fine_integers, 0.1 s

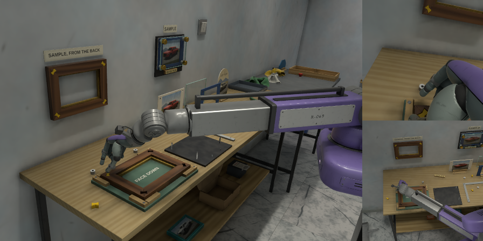R 797 394 74, 28 36 -89, 82 -57 3, 16, tips 15 23 122, 15 72 123, 6 37 87, -8 31 79, -18 33 70. Base. Camera 309 1113 578, 30 -88 -37, -94 -35 6
79742,39442,7436,-25518,-13429,-6279,1609,1451,2320,12213,1505,7199,12268,647,3660,8671,-844,3144,7864,-1781,3266,7014,0,0,0

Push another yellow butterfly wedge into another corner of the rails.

79288,40906,7534,-23896,-15415,-5909,1639,1463,2308,12137,1490,7204,12267,644,3669,8689,-847,3136,7828,-1750,3276,7051,7,4,0
